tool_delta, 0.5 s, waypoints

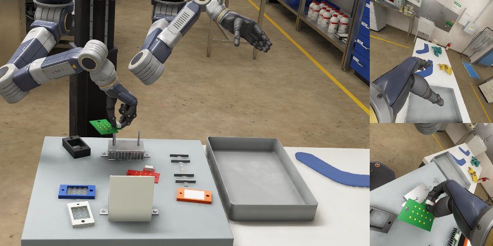R -135 685 1431, -10 99 -6, 88 12 47, 9, tips 15 35 124, 24 59 126, 6 59 125, -10 43 55, -22 42 51. L 265 470 1653, 29 51 -81, -93 -5 -37, 96, tips 15 12 123, 21 -106 124, 4 -106 125, -13 -107 122, -28 -104 102. Base. Camera 815, 4 42 91, 100 -10 0

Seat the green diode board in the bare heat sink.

R537545481500493432491t502508498i499495498m500496498r500500500l500500500 B500500500
